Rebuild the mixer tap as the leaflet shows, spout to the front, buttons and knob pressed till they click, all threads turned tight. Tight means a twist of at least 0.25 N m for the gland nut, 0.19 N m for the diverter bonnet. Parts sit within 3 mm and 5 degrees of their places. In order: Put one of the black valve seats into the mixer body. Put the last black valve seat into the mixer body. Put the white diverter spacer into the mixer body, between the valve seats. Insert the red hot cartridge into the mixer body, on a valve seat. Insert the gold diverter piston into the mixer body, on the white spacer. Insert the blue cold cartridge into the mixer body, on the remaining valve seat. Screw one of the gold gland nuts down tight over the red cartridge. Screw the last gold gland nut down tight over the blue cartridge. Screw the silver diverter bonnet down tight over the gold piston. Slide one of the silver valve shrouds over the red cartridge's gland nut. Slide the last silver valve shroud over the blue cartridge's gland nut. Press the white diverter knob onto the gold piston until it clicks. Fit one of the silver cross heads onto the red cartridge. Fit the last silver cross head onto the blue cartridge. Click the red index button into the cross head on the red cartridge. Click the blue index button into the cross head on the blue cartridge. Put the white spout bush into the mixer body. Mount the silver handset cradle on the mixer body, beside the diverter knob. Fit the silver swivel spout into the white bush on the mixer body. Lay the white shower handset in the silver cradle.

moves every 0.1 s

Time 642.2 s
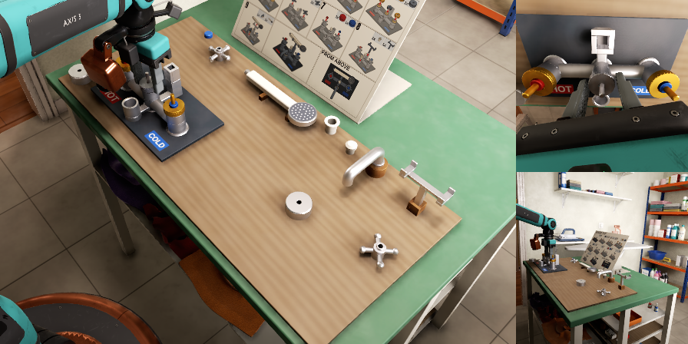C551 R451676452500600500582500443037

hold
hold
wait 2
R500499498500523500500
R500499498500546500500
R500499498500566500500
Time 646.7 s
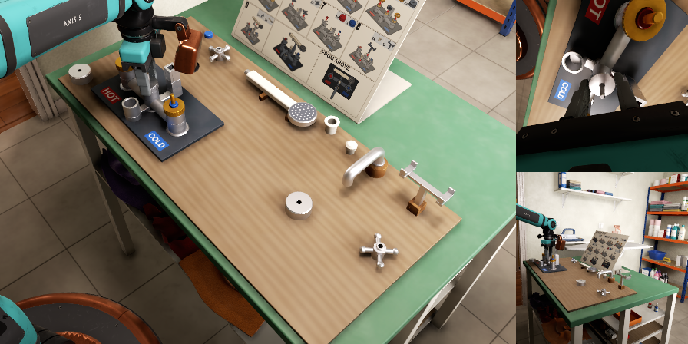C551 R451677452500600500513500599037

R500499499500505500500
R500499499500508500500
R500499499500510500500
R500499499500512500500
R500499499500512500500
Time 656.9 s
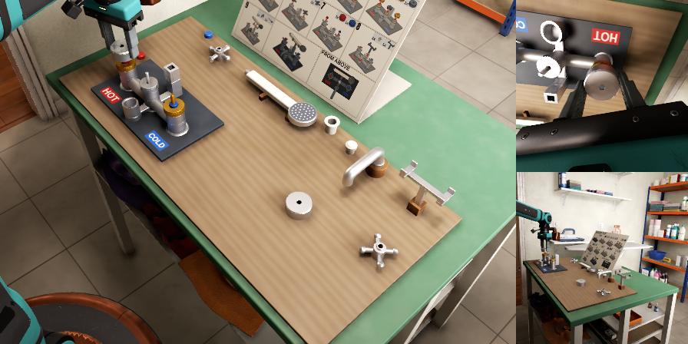C551 R436668469500600500412500548049

R500506499
R500506499
R500506498
R500505498
R500505498
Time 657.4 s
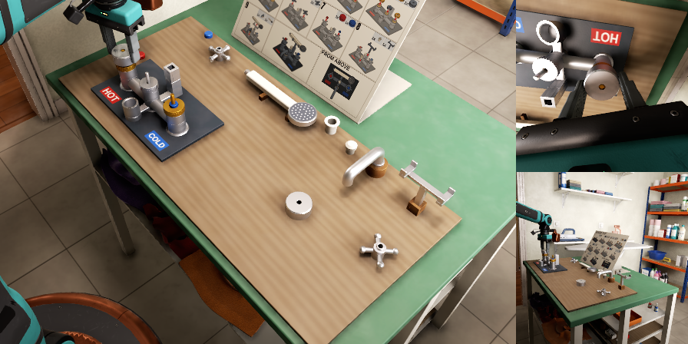C551 R437671469500600500412500548049

R500506499
R500506499
R500506499
R500506499
R500505499
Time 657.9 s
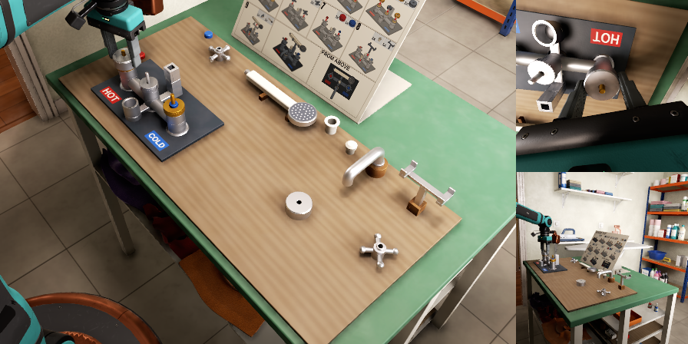C551 R437674469500600500412500548049

R499504499
R499503499
hold
R500500498500500500513
hold
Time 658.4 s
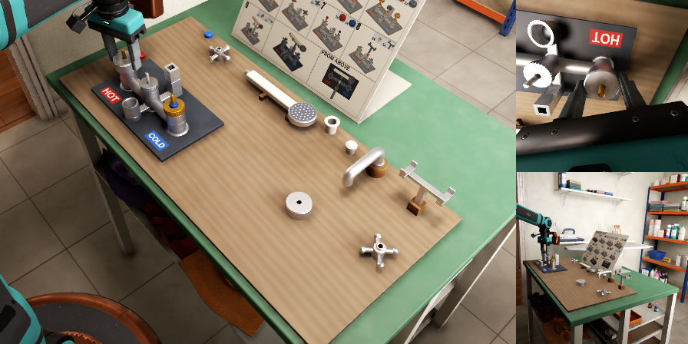C551 R436676469500600500412500548053

hold
hold
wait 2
R500488499
R501477498
R508464492
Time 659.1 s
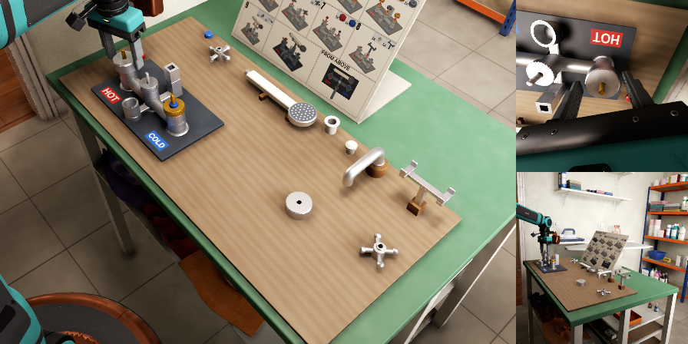C551 R437673469500600500412500548062

R517457483
R530459471
R540465462
R548476455
R552483451
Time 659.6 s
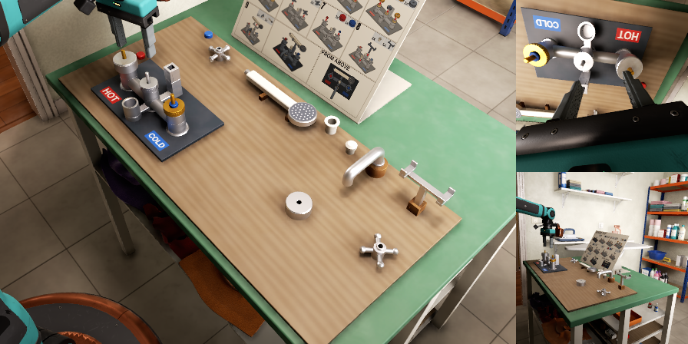C551 R448659458500600500413500548062

R553489449
R554493449
R554496449
R555498449500500499503
R554499449
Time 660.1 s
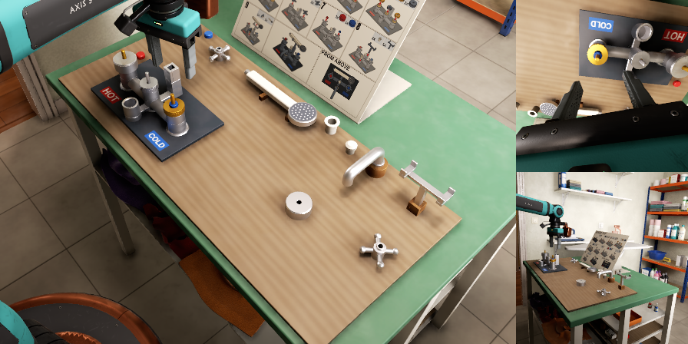C551 R470656438500600501413499548065

R554500448
R554502449
R555503449
R555504449
R554506449
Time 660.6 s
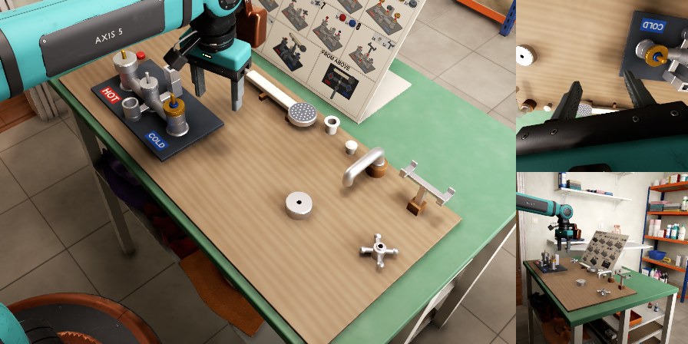C551 R492657417500600501413499548065

R554508449
R553512450
R553516451499500500500
R552522452
R549529455
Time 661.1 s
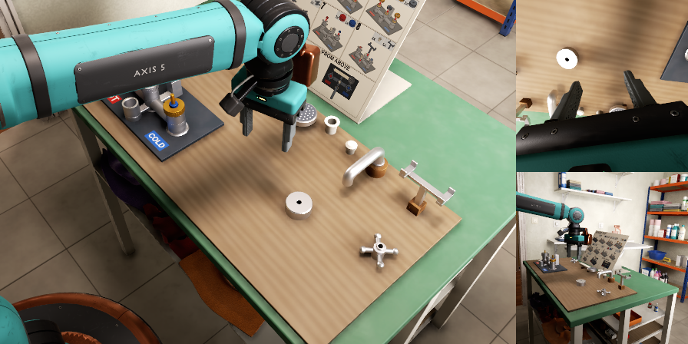C551 R513662397499600501413499549065

R543537459
R533542469
R521544479
R511537489
R504529495
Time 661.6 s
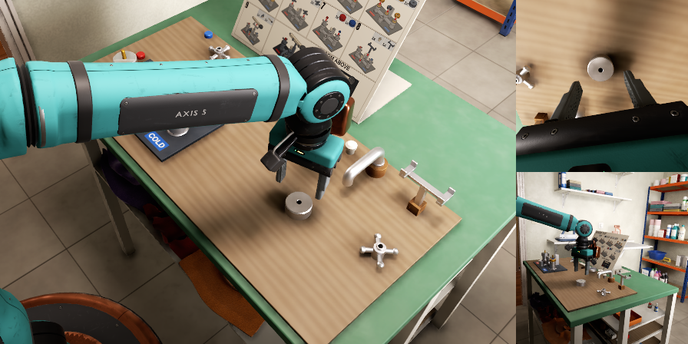C551 R526678385499600500413499549065

R501516498
hold
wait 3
R499499500
hold
R498499501
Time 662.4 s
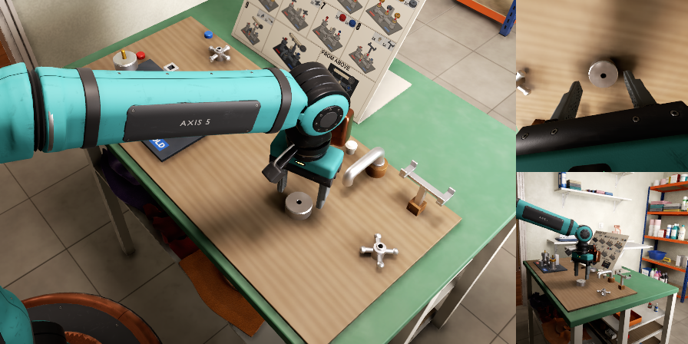C551 R526682384500600500413500548065

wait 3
R499499500
hold
hold
R499505500
R499512500
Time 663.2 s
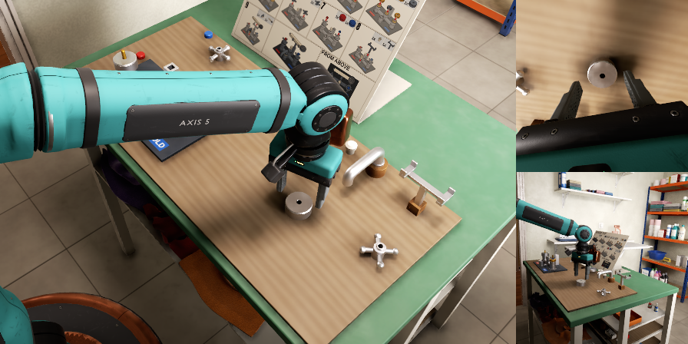C551 R526683385500600500413500548065

R498519500
R498521500
R499518500
R499513500
hold
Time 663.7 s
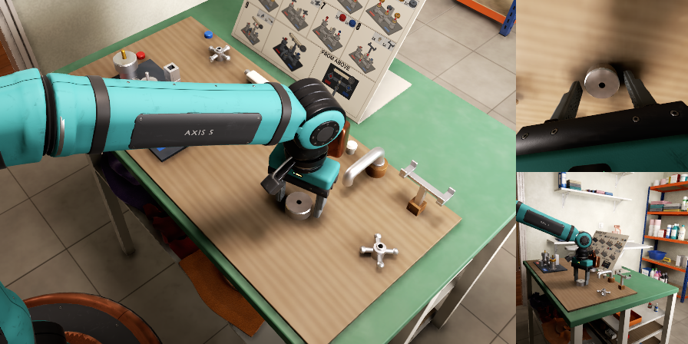C551 R526690385500600500413500548065

R499503499
hold
R499499499500500499474
hold
hold
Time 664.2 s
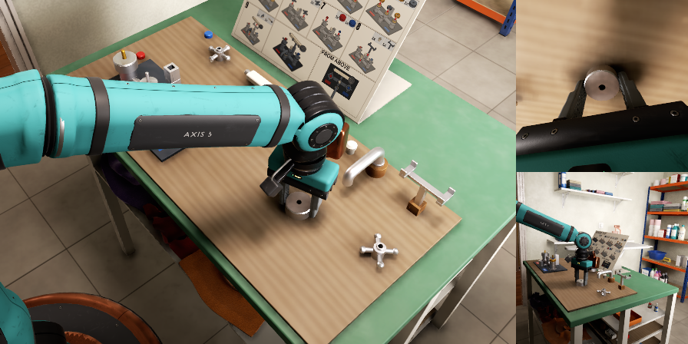C551 R526691385500600500413500548049

hold
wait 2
R499489500
R498478501
R493461505
R486451510
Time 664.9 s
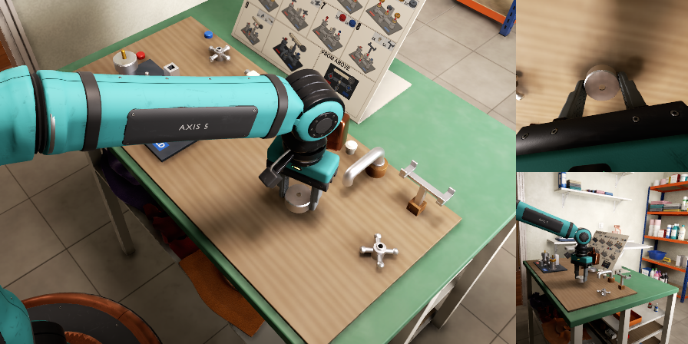C551 R525684386500600500413500548049

R476447519
R466449526
R458457533
R452465537
R449473540
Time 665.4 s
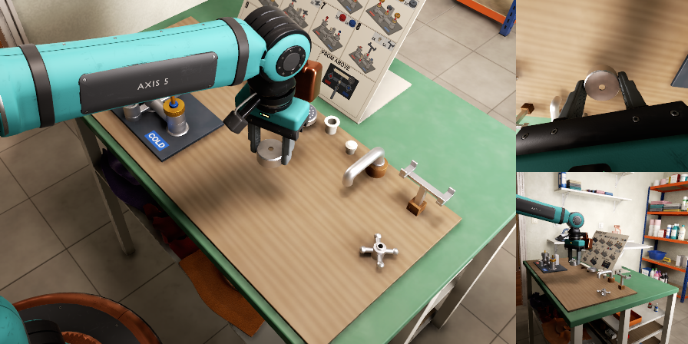C551 R511666397501600500413501548049

R447479542
R445483542
R444487543
R444490543
R444493543
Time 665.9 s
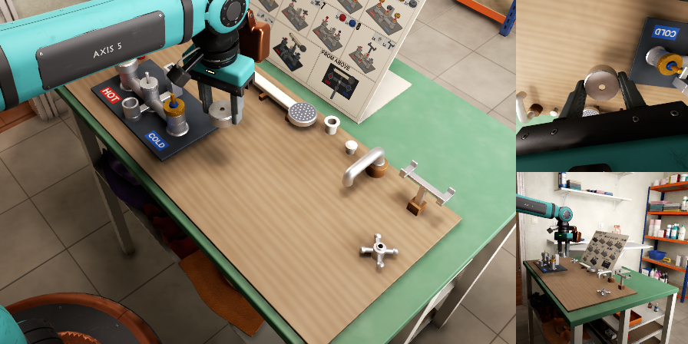C551 R489660415501600500413501548049

R444495544
R445497543
R450499540
R456503534
R468511524
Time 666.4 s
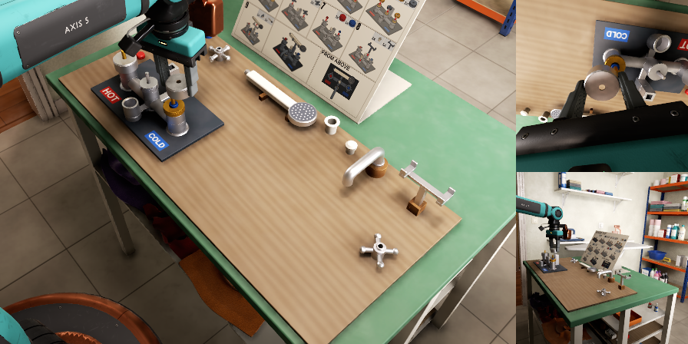C551 R469659432501600500412501548049

R480519515
R490523507
R496521502500500501500
R498513500
R499506499
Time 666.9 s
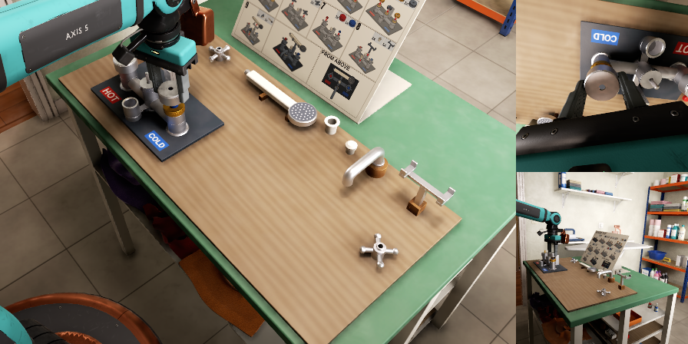C551 R465667435500600500412500548049

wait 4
R500499499
R501499498
hold
hold
hold
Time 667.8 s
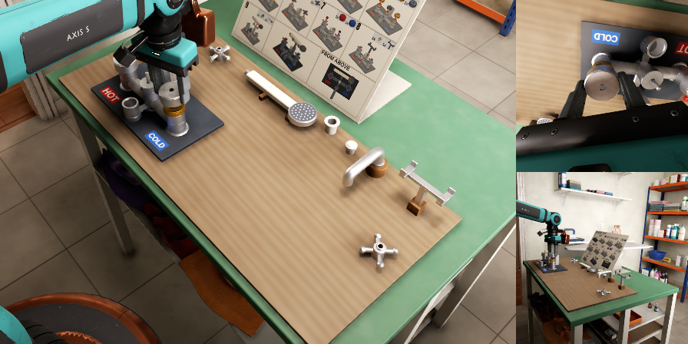C551 R466668434500600500412500548049

hold
R499500500
R499502500
R499504500
R499505499
R499506499
R499506499
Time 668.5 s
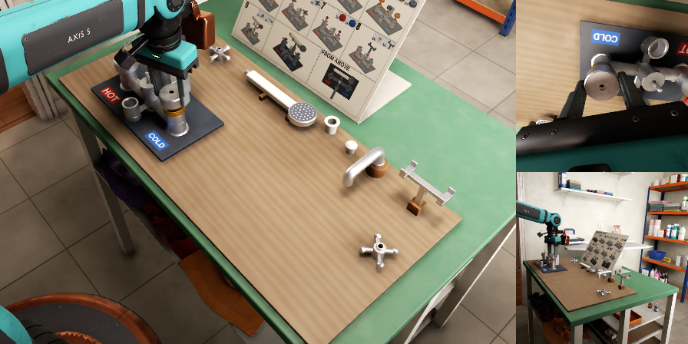C551 R466669435500600500412500548049

R499506499
R500506499
R500506499
R500506499
R499506499
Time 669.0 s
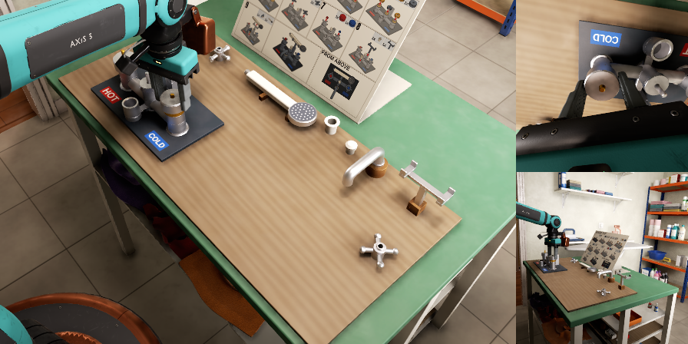C551 R466673435500600500412500548049

R499506499
R499506499
R500505499
R500503499
hold
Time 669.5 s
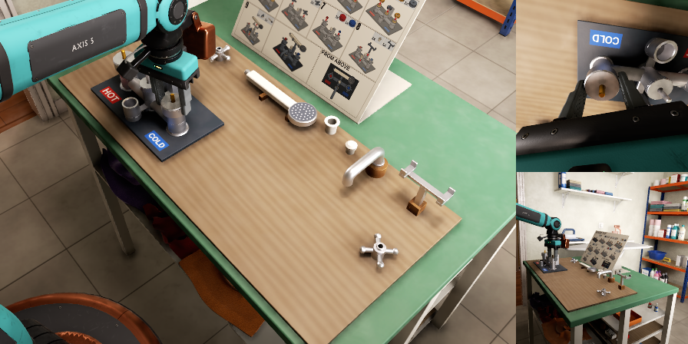C551 R466675435500600500412500548049

R499500499500500500513
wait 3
R500499499
hold
hold
R500489499
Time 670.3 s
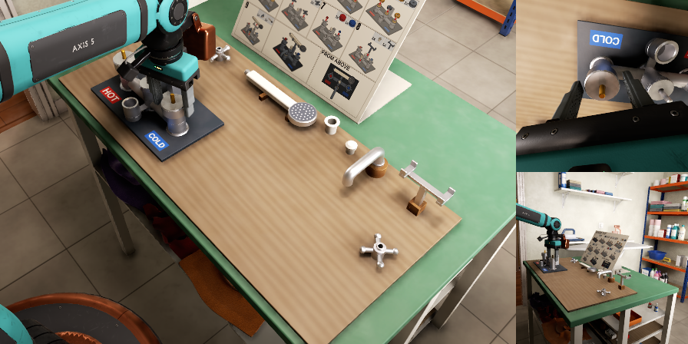C551 R466675434500600500412500548062

R500478499
R502464499
R507458498501499500500
R521462496500497500500
R537472494500494500495
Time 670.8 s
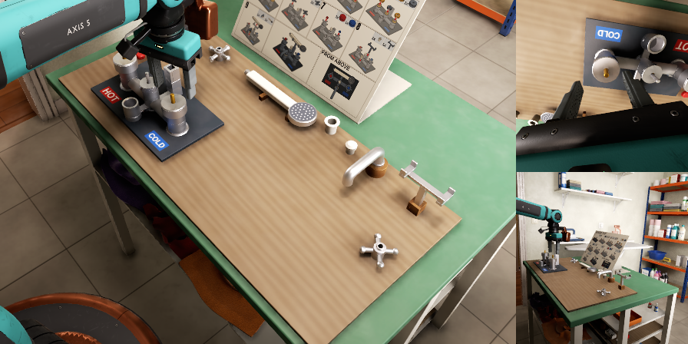C551 R469662434500600500412500547062

R553484492500490500500
R563493490500487500493
R568497489500484500500
R570499489500483499496
R570500489500483499500
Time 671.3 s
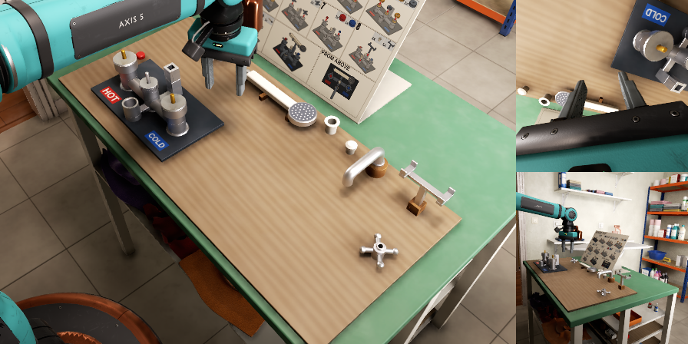C551 R495660430499600500404499529050

R570500489500483499497
R570501489500482499500
R570503489500482499496
R570505489500482499500
R569508489500483499497
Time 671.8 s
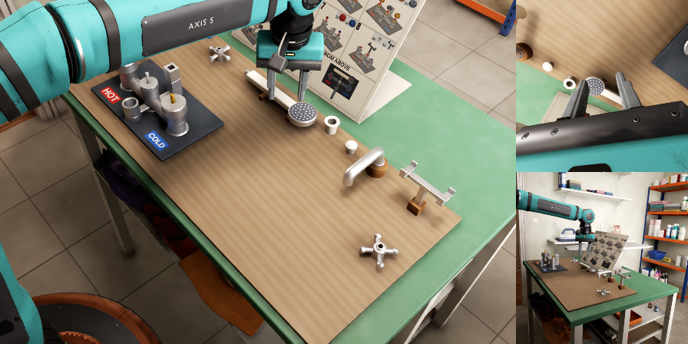C551 R523661425499600501400499504040

R568512489499483499500
R567516489499483499500
R563523490500483500500
R557530491500485500500
R543537493500489500500
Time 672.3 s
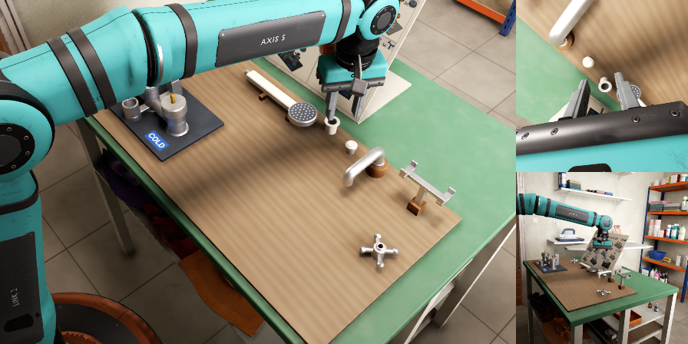C551 R549670421499600500402499481040

R528538495500493499500
R514533497
R505525498
R501514499
hold
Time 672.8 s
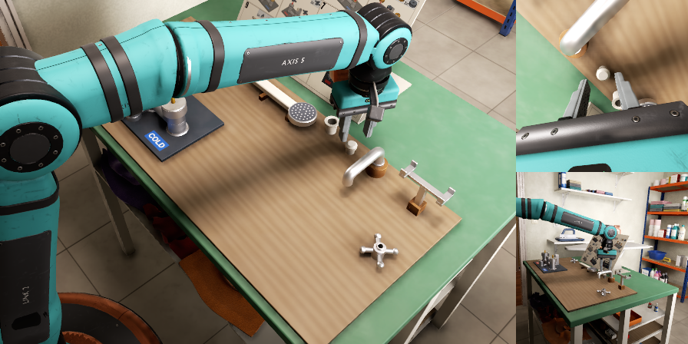C551 R555681420500600500403500477040

R499501500
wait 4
R498498500
hold
hold
R499505500
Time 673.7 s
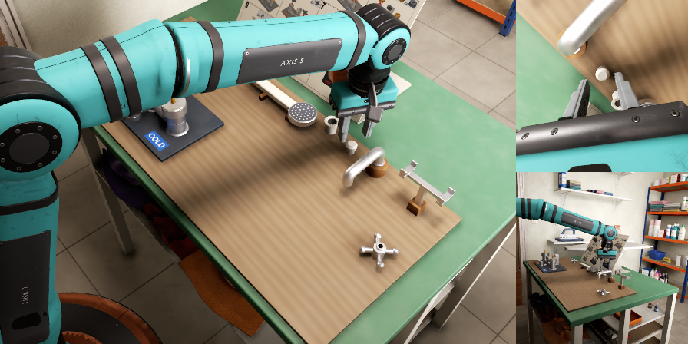C551 R555682420500600500403500477040

R498512500
R498518500
R498520500
R499517500
R499513500
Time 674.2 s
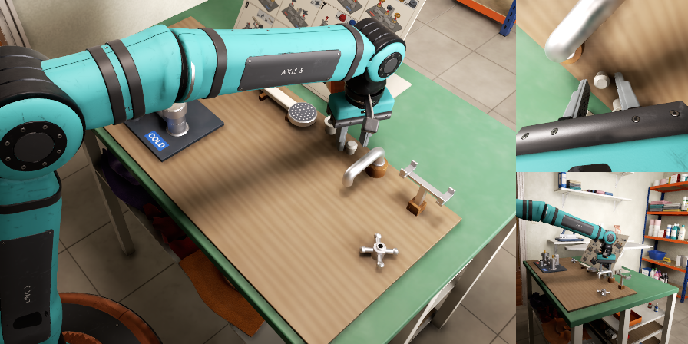C551 R554689421500600500403500477040

hold
hold
hold
R499499500500500500473
hold
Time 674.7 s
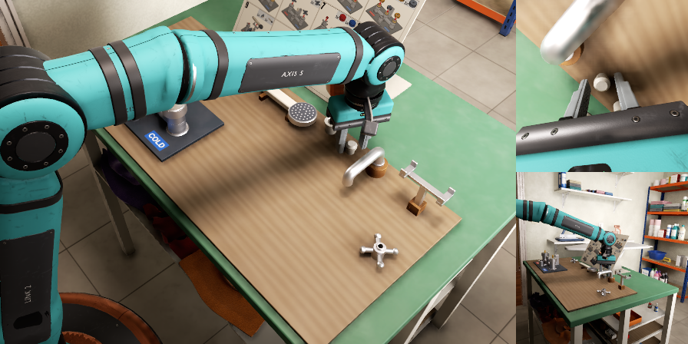C551 R554690421500600500403500477027

hold
hold
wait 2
R499489499
R497477500
R489460502
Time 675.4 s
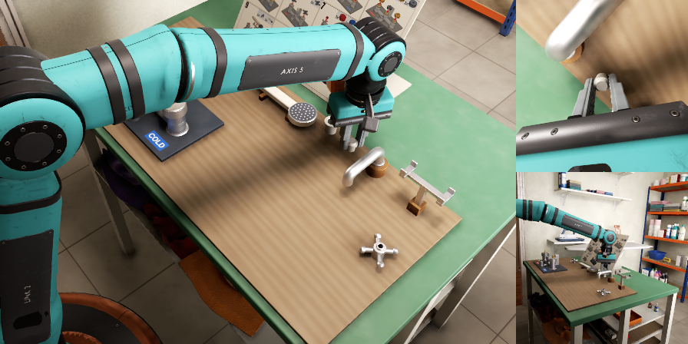C551 R554687421500600500403500477022

R478449506500501500500
R462447510
R450452514500502500500
R440461517500502500500
R435469518500502500500
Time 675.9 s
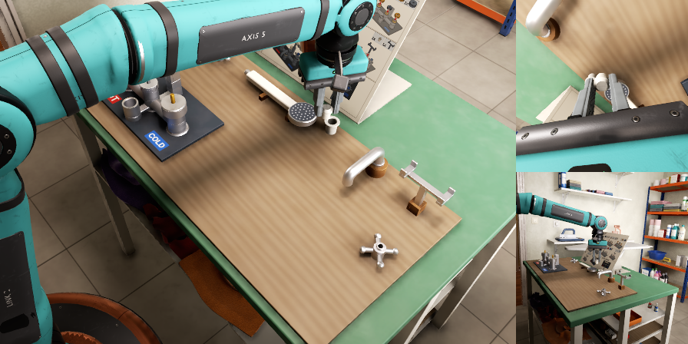C551 R537668426500600500402500479022

R432476519500502500500
R431480519500502500500
R430484520500502501500
R429487520500502501500
R428490520500502501500
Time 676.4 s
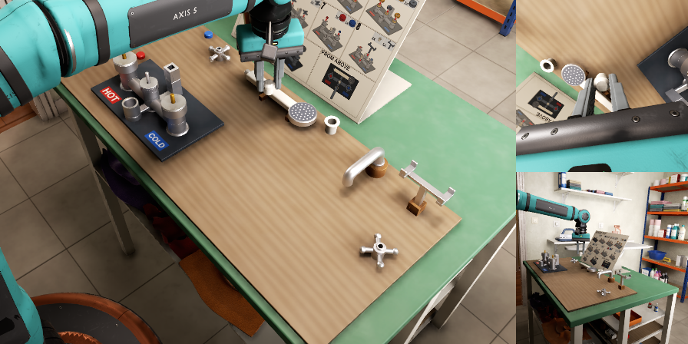C551 R509661434500600499402500482022

R428492520501502501500
R428494520501502501500
R428495519501503501500
R428497520
R428497520500503500500
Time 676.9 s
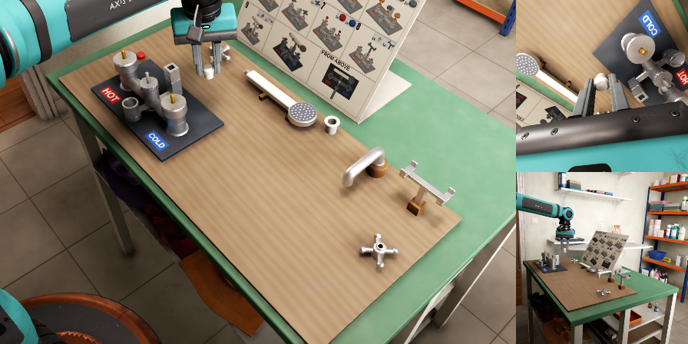C551 R481659443500600500401500485022

R429499520
R431499519
R437501517501501501500
R446503515501501501500
R461507510
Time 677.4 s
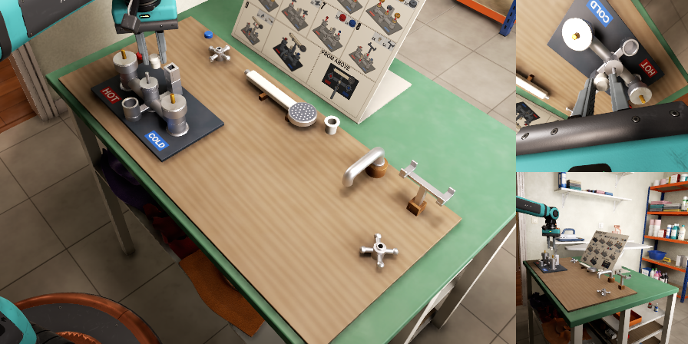C551 R455659451501600500401501487022

R476510506
R489509502
R496505500
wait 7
R500499498
hold
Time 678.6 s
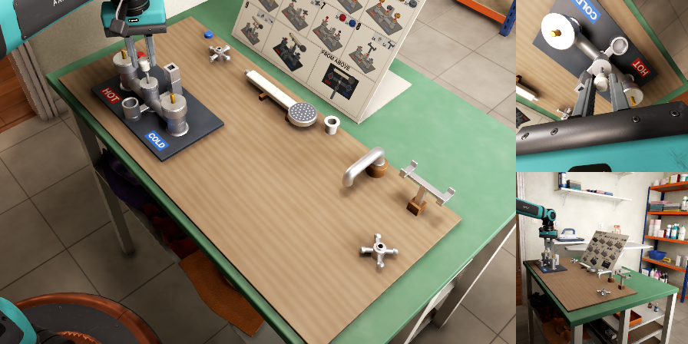C551 R451662452500600500401500487022

hold
R500500499
R500502499
R501504499
R500505499
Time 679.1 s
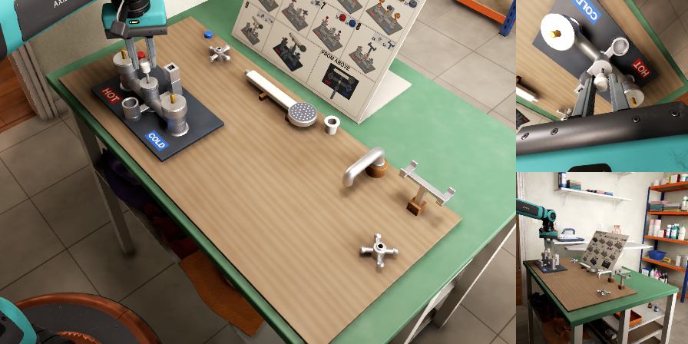C551 R451663452500600500401500487022

R500505499
R500505499
R500505499
R500505499
R499504499
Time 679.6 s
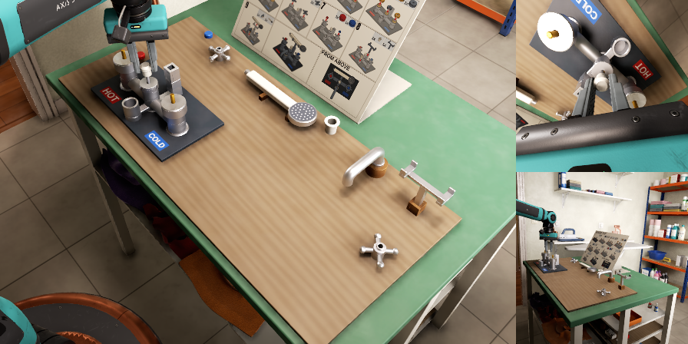C551 R451666452500600500401500487022

R499503499
R499502499
hold
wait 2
R500500499
R500502499
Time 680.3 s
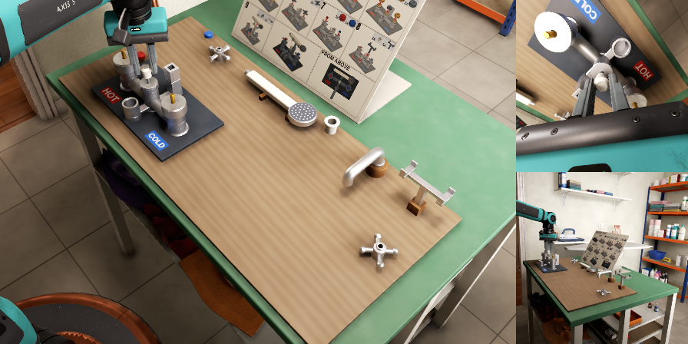C551 R451667452500600500401500487022

R500504499
R500505498
R500506499
R500508499
hold
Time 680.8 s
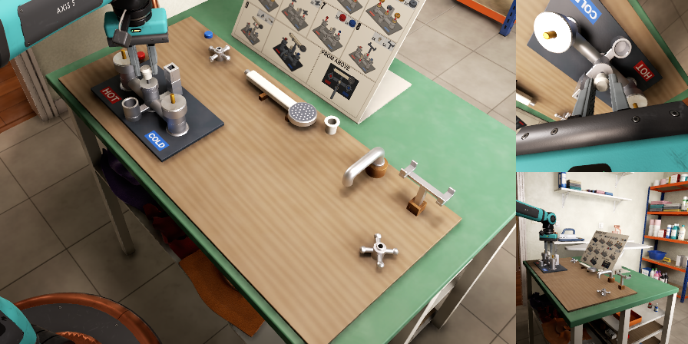C551 R451668452500600500401500487022

R500507499
R500504499
R500501499
R500499499
R500499499500500500514
hold
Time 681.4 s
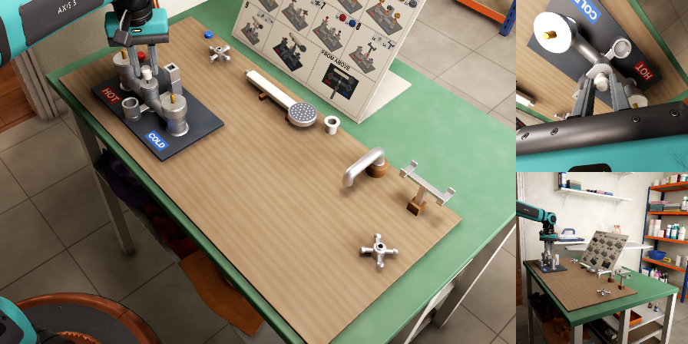C551 R451668452500600500401500487034

hold
R499498499
hold
hold
hold
R500488499
